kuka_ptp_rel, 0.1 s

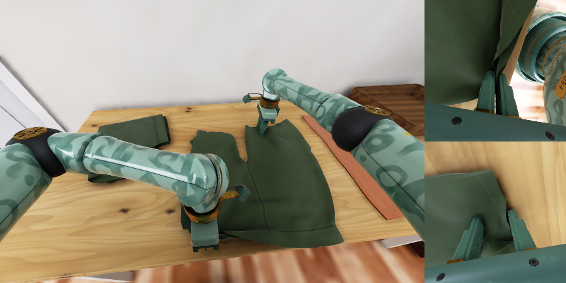R joints 95 21 -82 38 114 -102 -34, 693 -269 796, 0 2 -100, 99 -13 0, 37. L joints 95 12 -94 123 121 -104 53, 300 -3 813, -20 -1 -98, -98 1 20, 4. Torso joints 202. Base. Head -6 46. Camera 209 -8 1235, 69 -7 -72, -10 -100 0

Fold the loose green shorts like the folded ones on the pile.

R: PTP_REL {A1 0.03, A2 -0.24, A3 0.03, A4 -0.43, A5 0.14, A6 -0.23, A7 -0.10}
R: GRIP(26.8)
L: GRIP(0.0)
